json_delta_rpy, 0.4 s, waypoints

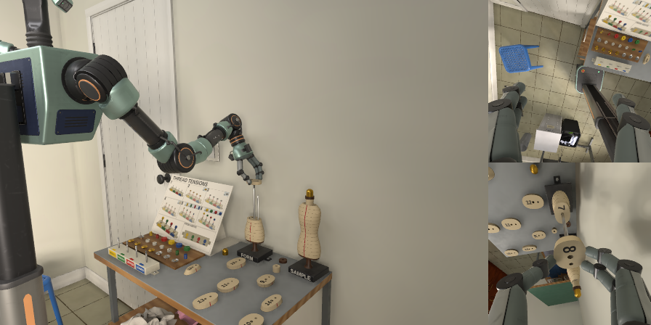R 589 -406 320, 1 -43 -90, 97 -21 11, 39, tips 0 -29 145, 12 30 147, -12 25 146. L 315 327 547, 0 0 -100, 0 -100 0, 126, tips 0 75 145, 12 -74 147, -12 -74 147. Base. Camera -498 -995 591, 85 50 -16, 50 -87 -2

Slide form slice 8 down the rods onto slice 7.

{"right": {"position": {"x": -0.1, "y": -0.2, "z": -82.5}, "rotation": {"roll": -0.2, "pitch": -0.2, "yaw": 0.2}, "grip": 0.19, "thumb": {"thumb_x": 0.0, "thumb_y": 9.8, "thumb_z": -2.2}, "index": {"index_x": 0.0, "index_y": -11.6, "index_z": -2.2}, "middle": {"middle_x": 0.0, "middle_y": -4.6, "middle_z": -1.1}}, "left": {"position": {"x": -0.6, "y": 0.1, "z": 0.1}, "rotation": {"roll": 0.0, "pitch": -0.1, "yaw": 0.0}}, "base": {"forward": 0.0, "left": -0.1, "turn_left": 0.0}}
